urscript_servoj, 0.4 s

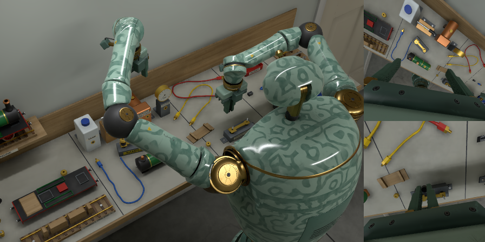R joints 110 24 -102 112 -112 95 -124, 414 -57 92, 0 0 -100, 4 -100 0, 12. L joints 138 43 -108 83 164 -130 106, 505 284 317, 0 0 -100, 35 -94 0, 110. Torso joints 299. Base. Camera -502 758 1380, 55 -37 -75, -53 -85 2
servoj([1.9224, 0.4106, -1.7804, 1.9554, -1.9476, 1.6519, -2.1606]) # right
rq_move(226) # right
servoj([2.4143, 0.7542, -1.8893, 1.4482, 2.8544, -2.2613, 1.8460]) # left
rq_move(0) # left
set_torso([0.299])
set_base([0.000, 0.000, 0.0000])

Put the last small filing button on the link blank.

servoj([1.9466, 0.5757, -1.7890, 2.2095, -1.9703, 1.6569, -2.0730]) # right
rq_move(255) # right
servoj([2.4136, 0.7543, -1.8893, 1.4468, 2.8539, -2.2617, 1.8448]) # left
set_base([0.000, 0.000, -0.0003])
